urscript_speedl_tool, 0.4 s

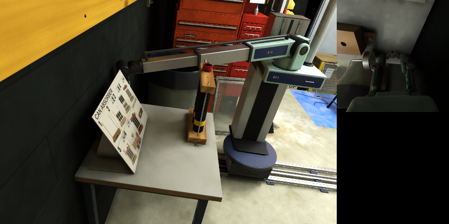R -198 713 1172, -2 98 18, -100 0 -8, 37. Camera 731, 5 54 84, 100 -9 0

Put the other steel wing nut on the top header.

speedl(in_tool([-0.016, -0.005, -0.091, 0.00, 0.00, 0.00]), a=5)
rq_move(182)
